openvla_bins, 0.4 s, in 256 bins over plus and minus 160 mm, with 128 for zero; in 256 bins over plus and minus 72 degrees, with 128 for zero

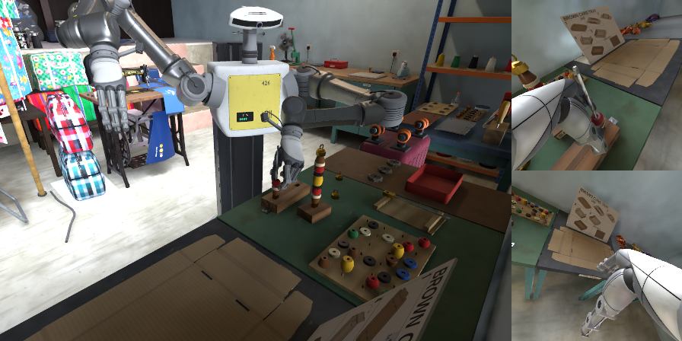R -341 -131 762, -1 89 45, 34 42 -84, 104, tips 9 -10 133, 25 112 135, 7 113 135, -11 113 131. L 60 41 883, -35 88 32, -29 -43 85, 23, tips 15 -24 122, 17 -78 123, 7 -47 74, -11 -45 66. Base. Camera 1305, 1 -90 -44

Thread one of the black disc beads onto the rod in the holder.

128 128 128 128 128 128 255 128 128 128 128 128 128 128 128 128 128 128 128 148 122 132 128 130 129 57 128 128 128 128 128 128 128 129 132 128 129 130 128 128 128
